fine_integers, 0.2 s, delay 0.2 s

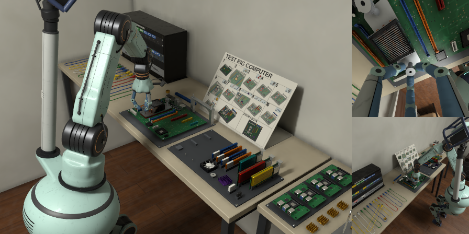R 351 265 59, 0 0 -100, -86 -50 0, 25, tips 0 -21 147, 18 11 147, -18 10 146. Base. Camera -385 -991 891, 50 69 -52, 81 -59 0
35070,26498,5929,27192,-15652,-28,2518,0,-2079,14666,1761,1063,14674,-1772,1013,14646,0,0,0

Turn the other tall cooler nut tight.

35070,26494,5873,27186,-15658,-28,1447,0,-1579,14667,1212,729,14679,-1372,813,14646,-15,19,0
